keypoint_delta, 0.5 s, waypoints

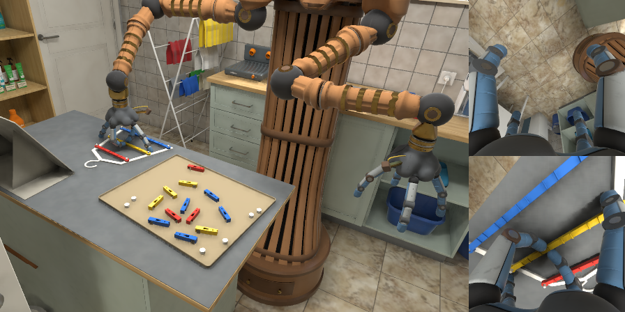R -435 696 1248, 0 100 0, -40 0 -92, 9, tips 0 -14 162, 129 0 170, 1 14 163, -134 0 167. L 502 554 737, 0 100 0, -95 0 32, 195, tips 0 110 179, 110 0 179, 0 -110 179, -110 0 179. Base. Camera 704, 3 50 86, 100 -6 0

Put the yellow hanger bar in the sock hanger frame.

R500500500503500506498500494t500497500i499500500m500504500r500500500 L500500500 B500500500
